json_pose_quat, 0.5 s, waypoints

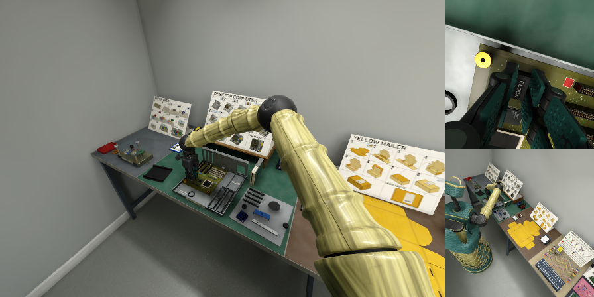R 857 40 42, 1 1 -100, 78 -63 0, 16. Base. Head -10 35. Camera 134 -16 729, 81 -14 -57, -17 -98 0
{"arm": {"position": [0.857, 0.040, 0.042], "rotation": [0.002, -0.902, -0.431, -0.005], "gripper": 0.016}, "base": [0.000, 0.000, 0.000], "head": [-0.174, 0.612]}

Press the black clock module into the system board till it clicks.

{"arm": {"position": [0.857, 0.039, 0.022], "rotation": [0.002, -0.902, -0.432, -0.002], "gripper": 0.007}, "head": [-0.172, 0.611]}
